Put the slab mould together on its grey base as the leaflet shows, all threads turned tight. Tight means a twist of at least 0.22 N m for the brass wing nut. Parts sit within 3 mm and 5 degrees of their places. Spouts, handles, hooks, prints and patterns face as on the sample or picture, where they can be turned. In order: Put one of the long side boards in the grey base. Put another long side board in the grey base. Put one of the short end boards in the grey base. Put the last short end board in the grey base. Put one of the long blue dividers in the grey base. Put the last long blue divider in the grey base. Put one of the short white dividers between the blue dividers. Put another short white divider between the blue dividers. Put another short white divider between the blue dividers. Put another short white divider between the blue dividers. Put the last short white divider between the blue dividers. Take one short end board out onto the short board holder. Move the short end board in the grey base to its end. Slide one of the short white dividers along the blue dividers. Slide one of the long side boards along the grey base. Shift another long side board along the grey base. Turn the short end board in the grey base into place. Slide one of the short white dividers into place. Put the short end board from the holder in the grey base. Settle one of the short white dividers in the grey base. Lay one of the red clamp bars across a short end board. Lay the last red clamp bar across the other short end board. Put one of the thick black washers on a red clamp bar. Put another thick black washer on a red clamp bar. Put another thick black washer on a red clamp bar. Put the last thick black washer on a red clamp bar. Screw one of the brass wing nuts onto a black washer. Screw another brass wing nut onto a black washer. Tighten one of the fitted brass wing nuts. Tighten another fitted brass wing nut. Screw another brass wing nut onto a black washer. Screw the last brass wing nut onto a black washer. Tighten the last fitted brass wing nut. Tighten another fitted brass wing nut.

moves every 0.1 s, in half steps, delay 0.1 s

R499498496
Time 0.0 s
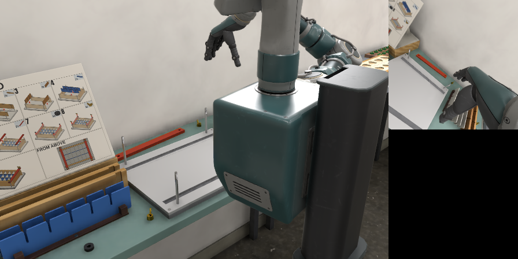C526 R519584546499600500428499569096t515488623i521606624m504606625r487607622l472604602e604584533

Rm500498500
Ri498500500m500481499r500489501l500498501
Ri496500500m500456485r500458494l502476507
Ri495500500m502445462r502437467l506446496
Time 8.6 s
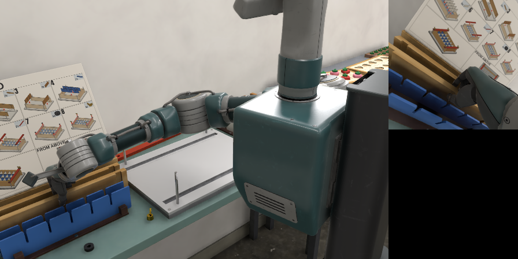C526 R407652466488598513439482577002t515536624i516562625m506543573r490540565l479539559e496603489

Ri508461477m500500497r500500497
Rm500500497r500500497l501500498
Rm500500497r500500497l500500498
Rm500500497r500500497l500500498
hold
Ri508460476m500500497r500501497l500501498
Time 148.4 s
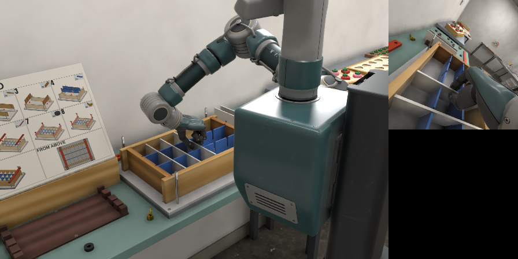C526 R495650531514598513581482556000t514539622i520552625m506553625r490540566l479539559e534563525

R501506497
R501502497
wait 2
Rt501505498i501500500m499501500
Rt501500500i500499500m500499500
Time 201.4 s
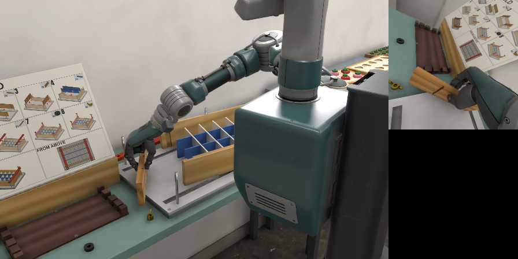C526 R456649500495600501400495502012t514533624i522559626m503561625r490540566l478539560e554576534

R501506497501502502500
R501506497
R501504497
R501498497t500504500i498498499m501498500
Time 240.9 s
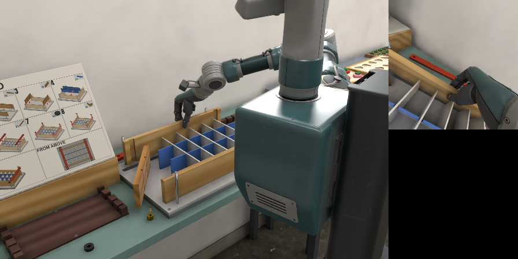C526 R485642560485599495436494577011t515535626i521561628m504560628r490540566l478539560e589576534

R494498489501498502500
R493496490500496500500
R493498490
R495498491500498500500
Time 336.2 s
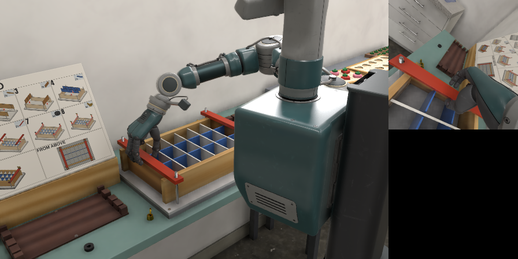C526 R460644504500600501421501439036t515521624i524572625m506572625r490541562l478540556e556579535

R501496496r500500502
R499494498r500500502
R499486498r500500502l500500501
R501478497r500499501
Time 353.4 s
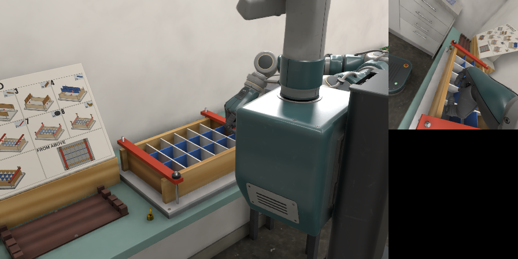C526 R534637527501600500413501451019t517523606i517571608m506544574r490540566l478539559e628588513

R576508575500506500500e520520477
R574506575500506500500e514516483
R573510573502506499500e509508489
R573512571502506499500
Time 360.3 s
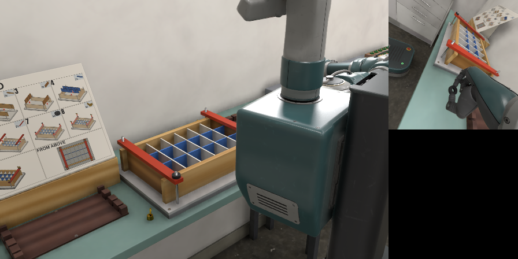C526 R572652560500600502408500460009t517530606i518564607m506545564r490542557l478541552e635585506

R445448425e517504482
R444456423e512506484
R447464425
R454476433
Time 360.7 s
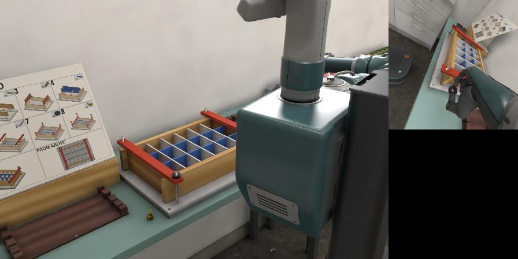C526 R560640545500600502408500460009t517530606i518564607m506545564r490542557l478541552e639585501

R462490445
R473502462498500501500
R484510476
R492510488
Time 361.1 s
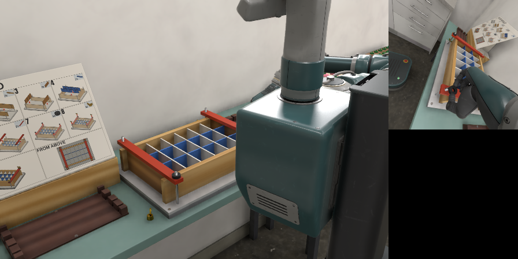C526 R552638533500600501408500460009t517530606i518564607m506545564r490542557l478541552e640585500

R498508494
hold
hold
hold
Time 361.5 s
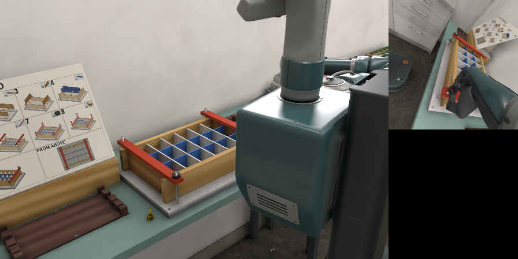C526 R551639531499600501408500460009t517530606i518564607m506545564r490542557l478541552e640584500

hold
hold
hold
R499500498
R498502501
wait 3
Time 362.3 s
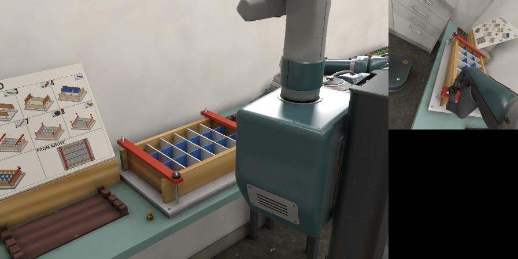C526 R551640532499600501408500460009t517530606i518564607m506545564r490542557l478541552e639584501

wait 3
R501500497
R501502497
R501504497
R501508497499500498500
R499510498
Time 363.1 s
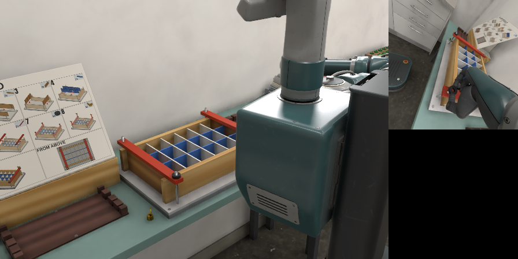C526 R551641532500600501408500460009t517530606i518564607m506545564r490542557l478541552e640584500

R499510498
R499510498
R501510497
R499510498
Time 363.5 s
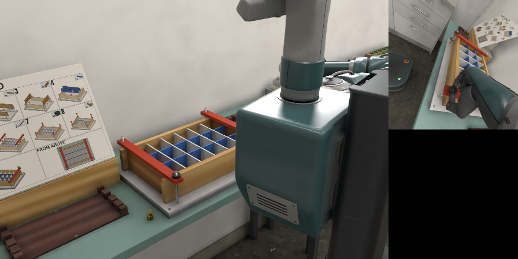C526 R551643532500600500408500460009t517530606i518564607m506545564r490542557l478541552e639584501

R499510498
R501508497
R501506497
hold
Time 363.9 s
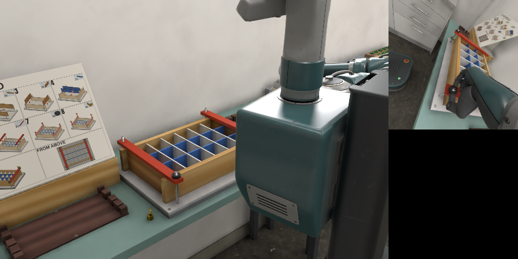C526 R551645532500600500408500460009t517530606i518564607m506545564r490542557l478541552e639584501

hold
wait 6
Rt500501500i500497499
R499498498t500501500i500499500
Rt500499500i500501500
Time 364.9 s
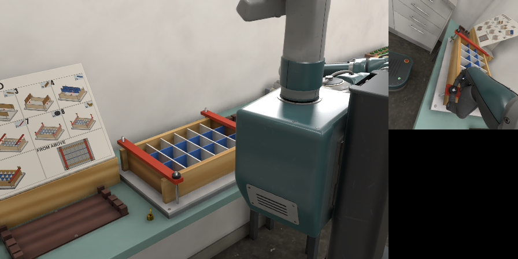C526 R551645532500600500408500460010t517530606i518564607m506545564r490542557l478541552e639584501

Rt500498500i500502500
Rt500497500i500502500
Rt500497500i500502500
Rt499495500i499505500m500499503r500500502l500500502
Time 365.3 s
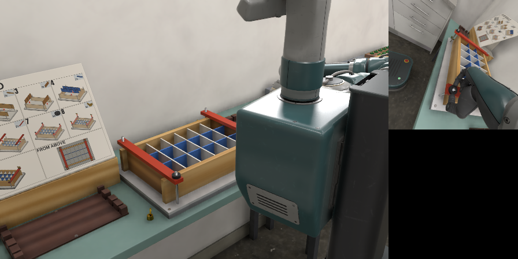C526 R551645532500600500408500460013t517528606i518567608m506545564r490542557l478541552e639584501

Rm500499505r500499504l501498503
Rt500497500i499503500m500500506l501497503
Rm500500506l501498503
Rr500500502l500499503
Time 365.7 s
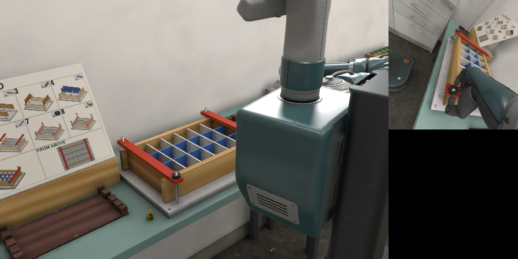C526 R551645532500600500408500460020t517523606i517571608m506544570r490541561l479539555e639584501

R499498498m500499503r500500502l500500502
R499496498r500500502l500500502
R499494498m500500501r500500502
R501490497r500500502
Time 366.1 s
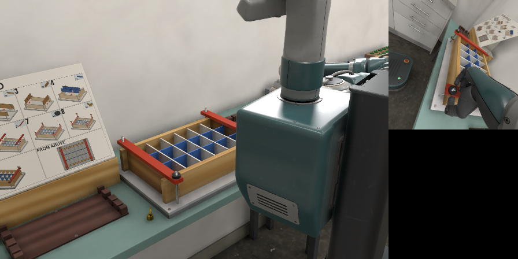C526 R551645532500600500408500460019t517523606i517571608m506543574r490541563l479538558e639584501

R504480499r500500502l500501501
R511470501500502500500
R525464507500504500500r500499501
R542466512500508500500
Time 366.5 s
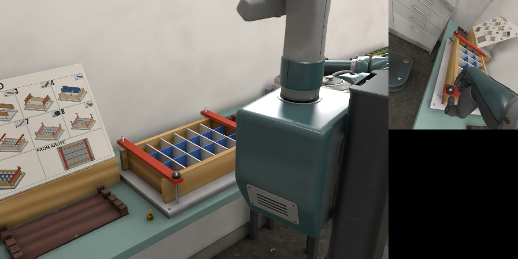C526 R553640532500600500408500461019t517523606i517571608m506544574r490541566l478539559e640584500

R559472519500512500500
R573482525500518500500
R581492531500522500500
R584500532502526499500e524504450
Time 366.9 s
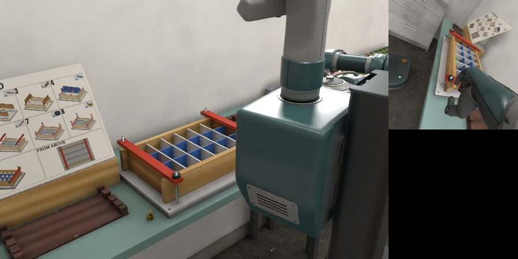C526 R567635538500600500404500472019t517523606i517571608m506544574r490540566l478539559e645583491

R584508532502530499500
R577510530500530500500
R565510526500526500500
R548508518500522500500
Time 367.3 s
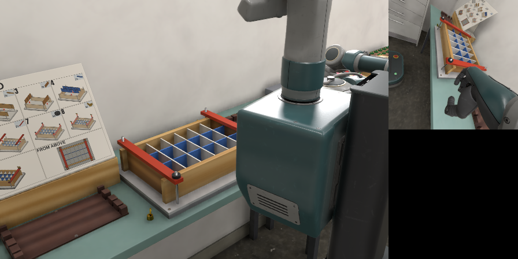C526 R584636545499600501400499493020t517523606i517571608m506544574r490540566l478539559e650584481

R529506512499514498500
R514504506501508497500
R505500503
hold
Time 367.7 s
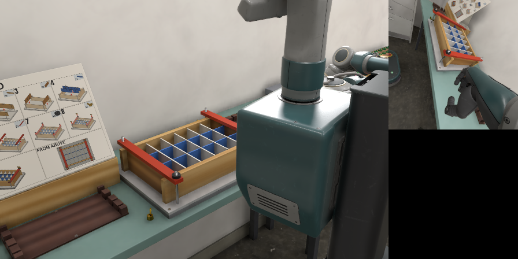C526 R591638547500600501400500503020t517523606i517571608m506544574r490540566l478539559e651583478

R497500499500500500500
R497500499
B500499501
B498495505
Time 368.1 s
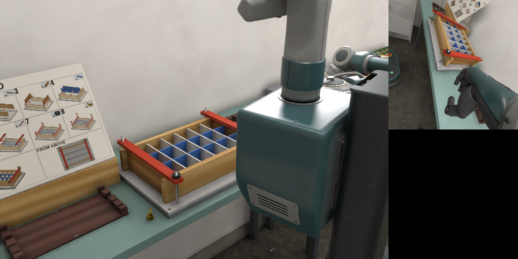C526 R591638547500600501400500503020t517523606i517571608m506544574r490540566l478539559e651583477

B496489511
B494482518
B492476524
B490470530
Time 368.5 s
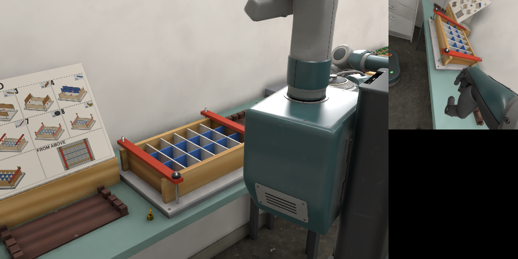C526 R590638552500600501400500499020t517523606i517571608m506544574r490540566l478539559e653583483

B488465535
B487461539
B486458543
B486455546
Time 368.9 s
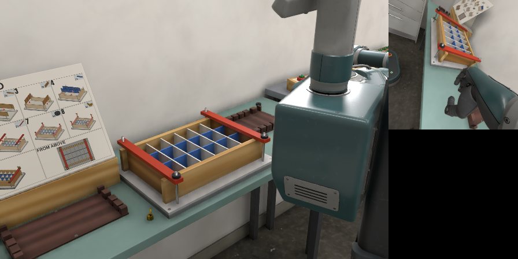C526 R589638564500600501401500488020t517523606i517571608m506544574r490540566l478539559e658583500

B485453547
B485452548
B485452548
B486453547
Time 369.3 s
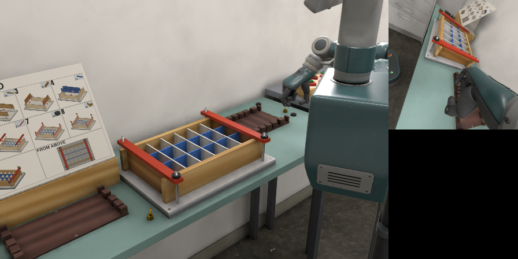C526 R585638579499600501404500473020t517523606i517571608m506544574r490540566l478539559e662583526

B486455545
B487459542
B488462539
B489467534
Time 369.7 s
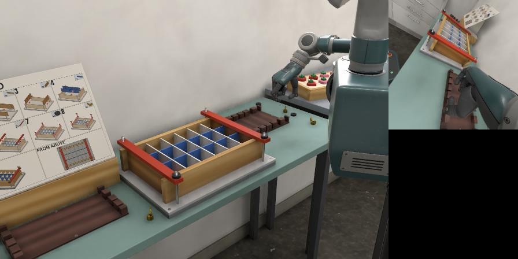C526 R578638592499600501408500461020t517523606i517571608m506544574r490540566l478539559e663583551

B490472529
B492477523
B494483517
B497490510
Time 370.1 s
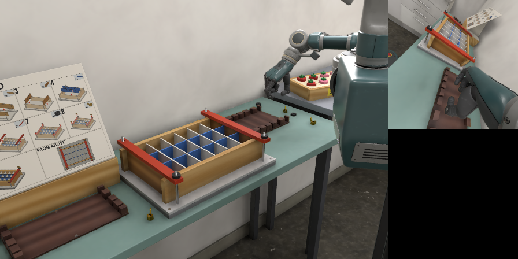C526 R574638600499600501412500453020t517523606i517571608m506544574r490540566l478539559e661583567

B499496504
hold
hold
hold
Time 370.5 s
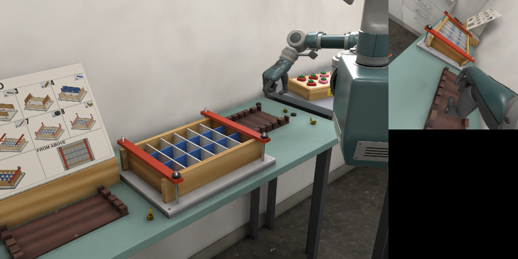C526 R573638601499600501412500452020t517523606i517571608m506544574r490540566l478539559e660583571

hold
R503504503500496500500
R509508510500490500500
R517518520500480500500
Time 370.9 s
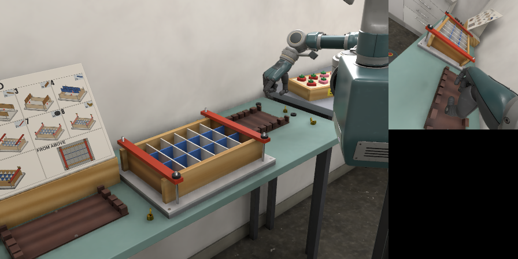C526 R574638602499600501413500450020t517523606i517571608m506544574r490540566l478539559e660583571

R526528530500472500500
R537536543500462500500
R543544551500454500500
R547548556502450499500
